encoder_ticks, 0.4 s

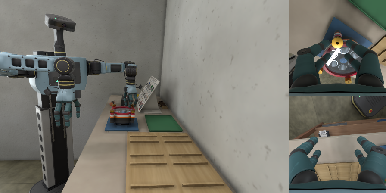R joints 103 40 -100 95 -81 87 102, 501 -163 162, 2 0 -100, -66 75 -1, 87, tips 19 -52 131, 19 52 131, -19 52 131, -19 -52 131. L joints 96 71 -96 118 -88 89 34, 417 281 126, 0 0 -100, 97 -24 0, 36, tips 19 26 131, 19 -26 131, -19 -25 131, -19 25 131. Torso joints 704. Base. Camera 1146 -446 422, -62 75 -23, 76 65 5
3223,2509,913,3130,1129,3041,3212,87,19,-52,131,19,52,131,-19,52,131,-19,-52,131,3142,2851,958,3392,1043,3062,2432,36,19,26,131,19,-26,131,-19,-25,131,-19,25,131,704,0,0,2048

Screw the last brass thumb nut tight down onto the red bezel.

3225,2509,914,3130,1131,3042,3212,88,19,-52,131,19,52,131,-19,52,131,-19,-52,132,3172,2830,926,3339,1053,3048,3127,36,19,26,131,19,-26,131,-19,-25,131,-19,25,131,702,0,0,2048
